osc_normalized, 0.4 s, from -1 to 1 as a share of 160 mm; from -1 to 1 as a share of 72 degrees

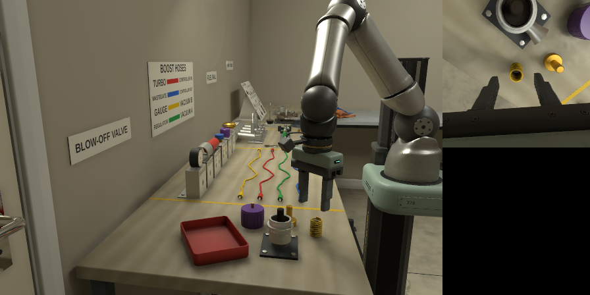R 358 -297 90, 0 0 -100, -71 -71 0, 54. Base. Camera 1146 -349 400, -95 -20 -23, -20 98 -1

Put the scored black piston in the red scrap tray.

[0.300, -0.363, 0.165, -0.002, -0.001, 0.000, 0.37, 0.000, 0.000, 0.000]
